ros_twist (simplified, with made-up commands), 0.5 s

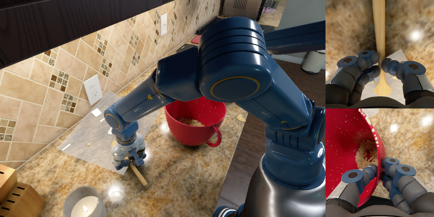R 166 430 1058, -31 41 -86, 92 -9 -38, 1, tips 0 -13 116, 15 11 120, -15 11 120. L -177 576 941, 0 0 -100, -93 38 0, 1, tips 0 14 108, 15 -9 111, -16 -10 111. Camera -435 306 1491, 65 37 -66, 50 -86 1

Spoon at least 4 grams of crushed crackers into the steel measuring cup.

right_twist: {linear: {x: 0.000, y: 0.000, z: 0.000}, angular: {x: 0.00, y: 0.00, z: 0.00}}
right_gripper: {position: 0.000}
right_thumb: {thumb_x: 0.000, thumb_y: 0.000, thumb_z: 0.000}
right_index: {index_x: 0.000, index_y: 0.000, index_z: 0.000}
right_middle: {middle_x: 0.000, middle_y: 0.000, middle_z: 0.000}
left_twist: {linear: {x: -0.001, y: -0.016, z: 0.084}, angular: {x: 0.02, y: -0.03, z: 0.05}}
left_gripper: {position: 0.000}
left_thumb: {thumb_x: 0.000, thumb_y: 0.000, thumb_z: 0.000}
left_index: {index_x: 0.000, index_y: 0.000, index_z: 0.000}
left_middle: {middle_x: 0.002, middle_y: 0.002, middle_z: 0.000}
